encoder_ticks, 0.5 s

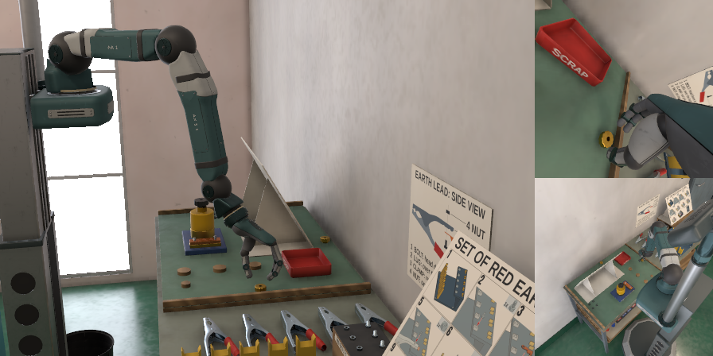R joints 39 80 89 -29 -23, 495 -353 60, -9 -22 -97, 93 -36 0, 37, tips 15 21 124, 24 73 125, 6 73 125. Torso joints 903. Base. Camera 237 -1801 685, 18 95 -25, 98 -19 -1
2494,2959,3066,1723,1790,37,15,21,124,24,73,125,6,73,125,903,0,0,2048

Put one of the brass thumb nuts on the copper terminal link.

2493,3014,3013,1721,1791,37,15,21,124,24,73,125,6,73,125,903,0,0,2048
